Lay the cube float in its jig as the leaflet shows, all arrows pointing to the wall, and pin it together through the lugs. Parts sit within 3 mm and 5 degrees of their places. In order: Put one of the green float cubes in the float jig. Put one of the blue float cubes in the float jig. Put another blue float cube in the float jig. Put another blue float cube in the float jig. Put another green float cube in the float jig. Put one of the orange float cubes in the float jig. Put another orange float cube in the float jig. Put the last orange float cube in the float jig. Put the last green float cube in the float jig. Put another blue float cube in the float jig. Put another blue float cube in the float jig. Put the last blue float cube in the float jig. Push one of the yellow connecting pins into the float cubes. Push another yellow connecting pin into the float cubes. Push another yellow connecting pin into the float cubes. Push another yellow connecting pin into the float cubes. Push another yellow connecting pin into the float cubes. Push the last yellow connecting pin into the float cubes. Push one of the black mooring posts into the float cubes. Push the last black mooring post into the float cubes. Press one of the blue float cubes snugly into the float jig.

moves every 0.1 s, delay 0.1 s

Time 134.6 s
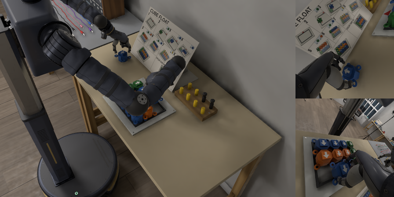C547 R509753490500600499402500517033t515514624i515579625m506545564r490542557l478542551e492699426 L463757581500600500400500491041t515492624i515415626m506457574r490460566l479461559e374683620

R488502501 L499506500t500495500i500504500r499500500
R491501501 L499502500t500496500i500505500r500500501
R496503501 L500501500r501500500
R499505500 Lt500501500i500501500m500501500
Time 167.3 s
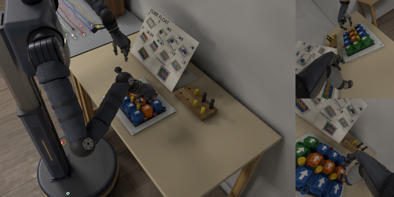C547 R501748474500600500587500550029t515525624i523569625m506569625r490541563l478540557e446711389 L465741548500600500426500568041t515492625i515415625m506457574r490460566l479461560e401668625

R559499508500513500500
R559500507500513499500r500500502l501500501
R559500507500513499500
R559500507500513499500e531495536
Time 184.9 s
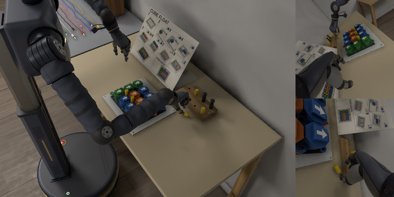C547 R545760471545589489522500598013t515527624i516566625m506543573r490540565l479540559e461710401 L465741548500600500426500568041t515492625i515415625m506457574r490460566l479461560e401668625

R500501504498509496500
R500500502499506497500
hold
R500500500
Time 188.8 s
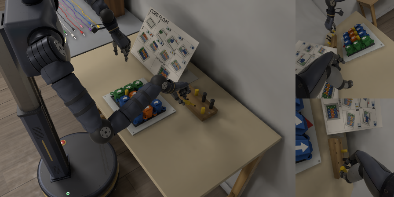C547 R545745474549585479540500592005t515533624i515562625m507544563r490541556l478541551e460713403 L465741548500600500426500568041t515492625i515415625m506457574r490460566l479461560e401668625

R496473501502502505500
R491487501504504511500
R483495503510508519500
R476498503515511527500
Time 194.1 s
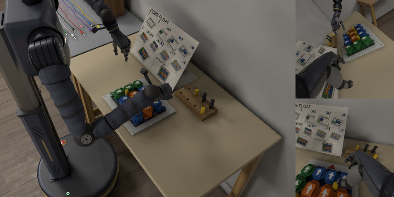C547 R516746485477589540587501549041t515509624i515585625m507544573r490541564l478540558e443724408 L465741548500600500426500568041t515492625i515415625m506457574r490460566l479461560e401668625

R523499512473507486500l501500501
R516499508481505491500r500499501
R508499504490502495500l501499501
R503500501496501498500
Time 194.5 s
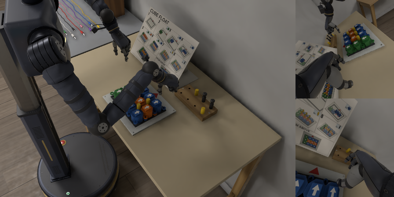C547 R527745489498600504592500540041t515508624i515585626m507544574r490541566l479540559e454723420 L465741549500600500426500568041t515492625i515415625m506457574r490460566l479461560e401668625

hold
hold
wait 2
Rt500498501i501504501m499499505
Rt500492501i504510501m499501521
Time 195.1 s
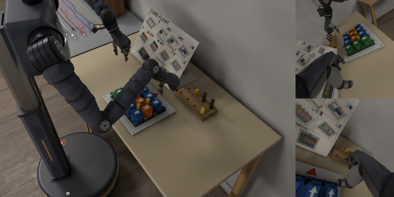C547 R527745489500600500592500539041t515508624i515585626m507544574r490540566l479539560e455723421 L465741549500600500426500568041t515492625i515415625m506457574r490460566l479461560e401668625

Rt500485500i505513500m498522542
Rt500483498i506516498m500555545
Rt500487498i506512498m501554530
Rm502541509
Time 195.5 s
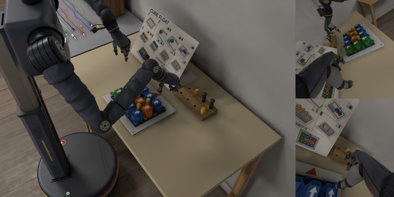C547 R527745489500600500592500539072t515495625i520599626m504563616r490540566l479539560e455723421 L465741548500600500426500568041t515492625i515415625m506457574r490460566l479461560e401668625

Rm501519500
hold
Rt500504501i500495501m500495500
R503500501t500512502i500488501m500489500
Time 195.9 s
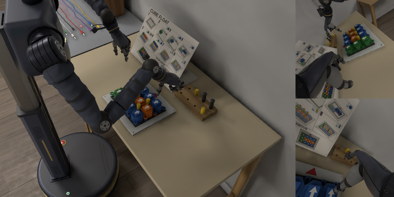C547 R527745489500600500592500539096t515488623i524605625m506605626r490540566l479539560e455723421 L465741549500600500426500568041t515492625i515415625m506457574r490460566l479461560e401668625

R508500503499502500500t500516501i500489500m500489500
R520500507499505500500m500489500
R532501511500508500500t500510500i500493499m500488500
R543500515500510500500t500512500i500489500m500488500
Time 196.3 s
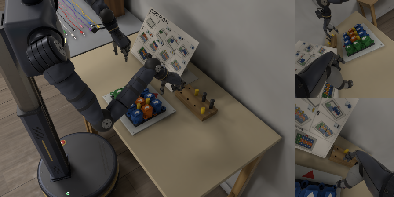C547 R532745490500600500593500536075t515503625i524592626m506593626r490540566l479539560e458722425 L465741548500600500426500568041t515492625i515415625m506457574r490460566l479461560e401668625

R549500516500512500500t500514500i500488500m500488500
R550500518500512499500i500488500m500488500e532476533
R547502517500512499500t500509500i500488500m500488500e532471528
R538505512500510499500t500499500i500499500m500499500
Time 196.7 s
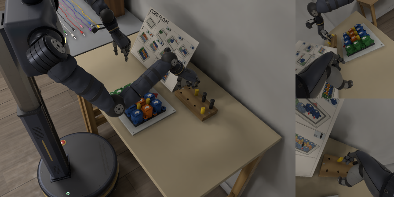C547 R552746498499600500598501520047t515517625i524579625m506578626r490540566l479539560e470714439 L465741549500600500426500568041t515492625i515415625m506457574r490460566l479461560e401668625

R526509508500507499500t501505499i500498499m500498499r500500498l500501499
R513508504t500503500i500496500m500497500r499500500
R504505501i500495500m500495500
R501503499t500503500i500496500r500500501l500500501
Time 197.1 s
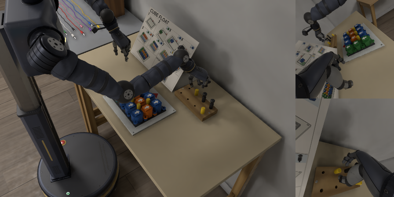C547 R564749502499600500600501509037t515521624i524573625m506573625r490540565l479539559e477706448 L465741549500600500426500568041t515492625i515415625m506457574r490460566l479461560e401668625

Rt500504499m500498499l500499500
Rt500502500i500499500m500499500l500499500
Rt500503500i500498500m500498500r500500499
Rt500506499i500496499m500496499r500500497l501501498
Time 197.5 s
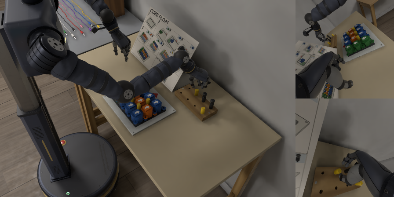C547 R564749502500600500600500509029t515525624i524569625m506569625r490540566l478539559e477707448 L465741548500600500426500568041t515492625i515415625m506457574r490460566l479461560e401668625

Rt500499500i500500501m500501500r500501500l501500500
Ri500501500r500500501l500500501
hold
R500501500t500499500i500499499m501500500
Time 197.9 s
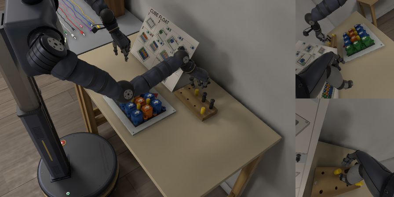C547 R564749502500600500600500509027t515526624i524568626m506568625r490540566l479539559e477707448 L465741549500600500426500568041t515492625i515415625m506457574r490460566l479461560e401668625

R499505500t500505499i500497499m500497499r500500499l500500499
R498510500500501500500t500503500i500498500m500497500r500501500l501500500
R499514500t500503501i500497501m500496501r500501500
R500515500t500501500i500501500m500499500
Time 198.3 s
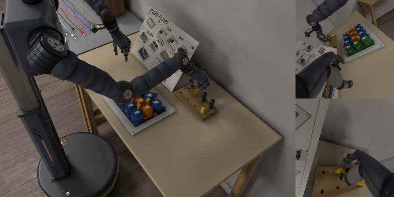C547 R564752502500600500600500508024t515528624i524566625m506567625r490540566l479539559e477707449 L465741549500600500426500568041t515492625i515415625m506457574r490460566l479461560e401668625

R500512500t501508499i499497500m500496499r500500498l500500498
R500508500t500504500i500495500m500494500r500499500l499500500
Ri500497501m500496501l500500501
Rt499501500i500496500m500497500l500500501
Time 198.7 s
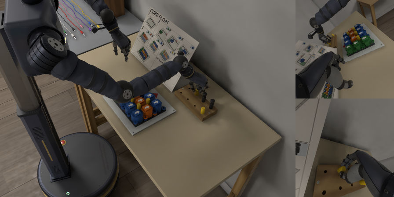C547 R564757502500600500600500508016t516533624i523564625m506563625r490540565l479539558e476708450 L465741549500600500426500568041t515492625i515415625m506457574r490460566l479461560e401668625

Rt500503499i500499499m500500499
Rt501507498i500497499m500497498r500500497l501500497
Ri500498499
Rt501507498i499497499r500500497
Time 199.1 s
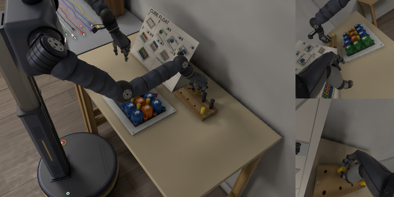C547 R564757502500600500600500508013t515533624i524562625m507561625r490540565l479539558e476708450 L465741549500600500426500568041t515492625i515415625m506457574r490460566l479461560e401668625

Rt500509497i499496498m499496498r500500497l501500497
R500495500501500500500r500500497
R499488500t500510497i499494498m500494498r500500497
R496476500500499500500i499494499r500500497l500500498
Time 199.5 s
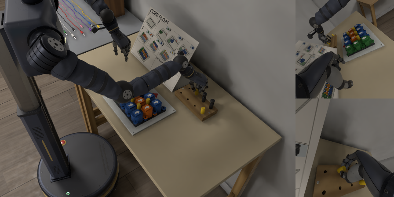C547 R564756502500600500600500508012t515534623i523562624m506561624r491540561l480539555e476708449 L465741549500600500426500568041t515492625i515415625m506457574r490460566l479461560e401668625

R490466500500498500500l500500498
R475466501500495500500t501511497r500501498l500501498e497506480
R460474501500492500500t501513496i499493498m499493497e491512473
R448486501500490501500t501514495r499501499l500501499e483518473
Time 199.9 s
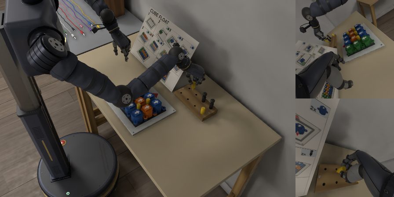C547 R556742502501600500599499514012t515534624i523561625m507560625r491540558l479540553e475709444 L465741549500600500426500568041t515492625i515415625m506457574r490460566l479461560e401668625

R441496502500489501500i499492497r499501499l500501499e477520475
R439500503500488501500t501514496
R439501503500488501500
R438501502499488501500r500501499l500501499
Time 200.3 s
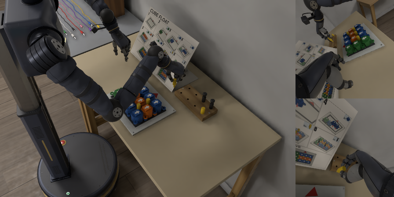C547 R535740503501600501596499528011t515535623i524561625m506560625r490541557l479541552e466717433 L465741548500600500426500568041t515492625i515415625m506457574r490460566l479461560e401668625

R438501502499488501500
R439501503500488501500
R440501503500488501500t501512496i499494498m500494498r500502499
R445501502500489501500t501511496
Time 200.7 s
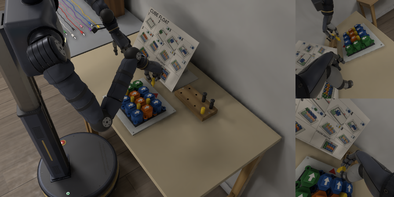C547 R504740504501600500589499547011t515534624i524561625m506560625r490542556l478542551e455723424 L465741548500600500426500568041t515492625i515415625m506457574r490460566l479461560e401668625

R453502502500491501500m500495498e485504487
R469502501500494501500e491502491
R484502501500496501500
R494501501
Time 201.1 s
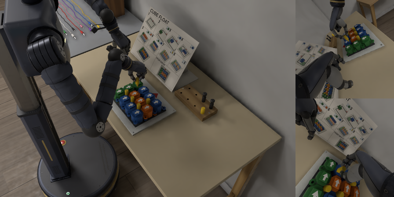C547 R488740504501600500583499556011t515534624i524561625m506560625r490543556l478542551e448726419 L465741548500600500426500568041t515492625i515415625m506457574r490460566l479461560e401668625

hold
Rt501513496i499493498m500494498
hold
hold
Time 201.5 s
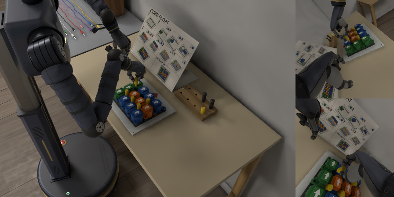C547 R486741504500600500582500557011t515534624i524561625m506560625r490543556l478542551e447726419 L465741549500600500426500568041t515492625i515415625m506457574r490460566l479461560e401668625

hold
hold
R499507499500500499500t501511497
R498513499
R498516499500500499500i499494499m500495498
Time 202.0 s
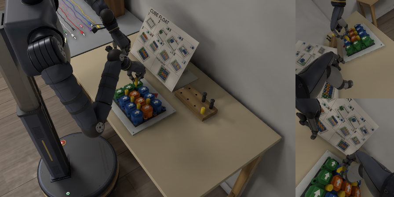C547 R486742504500600500582500557011t515534624i524561625m506560625r490543556l478542551e447726418 L465741549500600500426500568041t515492625i515415625m506457574r490460566l479461560e401668625

R499517500t501511497i499495499
R500514500t501510497m500496498
R500511500t501509497
R500511500t501508498i499496499m500497499
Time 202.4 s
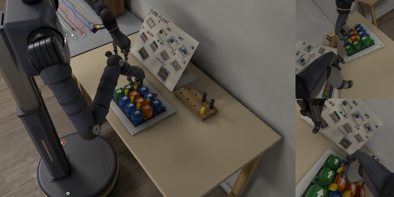C547 R486748504501600500582499557011t515534624i524561625m506560625r490543556l478542551e444726416 L465741548500600500426500568041t515492625i515415625m506457574r490460566l479461560e401668625

R500512499t500507498
R499510500
R499507500
R500503500t500506498i499496498
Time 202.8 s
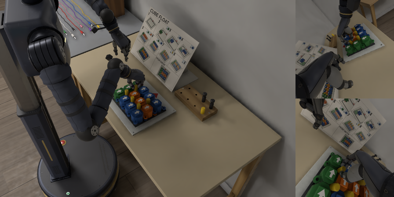C547 R486753504501600500582499557012t515534624i524561626m507561625r490543556l478542551e442727415 L465741549500600500426500568041t515492625i515415625m506457574r490460566l479461560e401668625

Rt501506498i500497499
Rr500500501
Rt501509498i499496499
Rt501508498i499497499
Rt500503500i500499500m500499500r500500499
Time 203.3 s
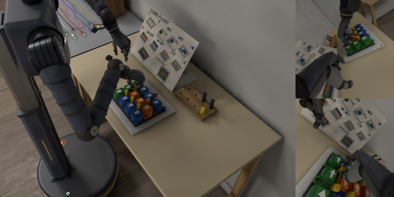C547 R486754504501600501582498557012t515533624i524560625m507560625r490543556l478542551e442727415 L465741548500600500426500568041t515492625i515415625m506457574r490460566l479461560e401668625

R500501500t500499500i500501500m500501500r500500499
R500500500t500498500i500502500m500502500
R500499500t500496500i500504500m500504500
R500495500t500496500i500505500m500505500
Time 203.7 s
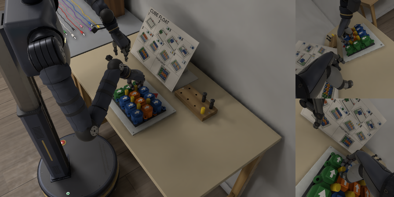C547 R486754504501600501582499557014t515532624i524561625m507561625r490543556l478542551e442727415 L465741548500600500426500568041t515492625i515415625m506457574r490460566l479461560e401668625

R500491500500500501500t500494500i500507500m500507500r500499502l500499504
R501487500i500505500r500498506l500499503
R504486498500501501500r500499504l501498506
R515490494500503500500t500498500r500499503l500500503
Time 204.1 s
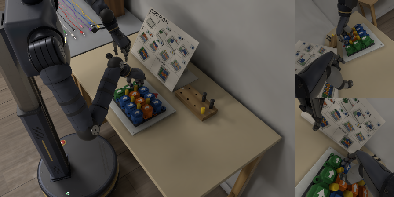C547 R486750504500600500582500557027t515526624i524568625m507568625r490542558l478541553e443727416 L465741548500600500426500568041t515492625i515415625m506457574r490460566l479461560e401668625

R527496489500505500500r500498504l500500503
R541500483500507500500l500500502
R552500479500509500500
R557500477500510500500r500500502l500500501
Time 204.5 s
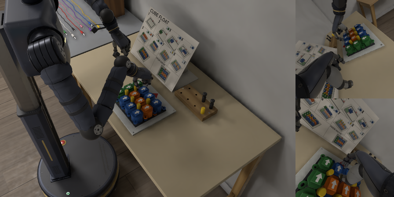C547 R494748501500600500585500553030t515524624i524569625m507569625r490540563l478540557e447725415 L465741549500600500426500568041t515492625i515415625m506457574r490460566l479461560e401668625

R558500477500511500500l500500501e522489498
R558500476500511500500r500501501
R558499476500511499500r500501501l501499501
R557499476500511499500
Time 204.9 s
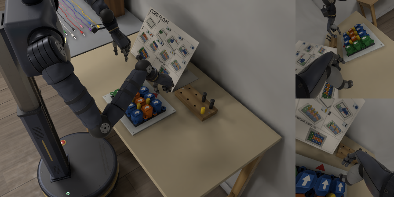C547 R523748489499600500593501537030t515524624i524569625m507569625r490540565l478540559e457720415 L465741549500600500426500568041t515492625i515415625m506457574r490460566l479461560e401668625

R557500477500510499500
R557500477500510499500
R556500477500511499500
R552501479500510500500
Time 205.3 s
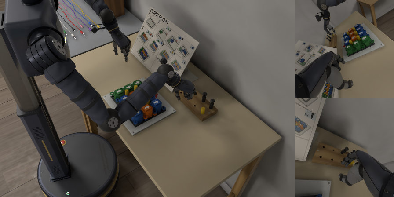C547 R548748479500600501598500522030t515524624i524569625m507569625r490540566l479539559e466715419 L465741548500600500426500568041t515492625i515415625m506457574r490460566l479461560e401668625

R545503482499508499500
R529503489499505499500
R514503495500503499500
R505502498
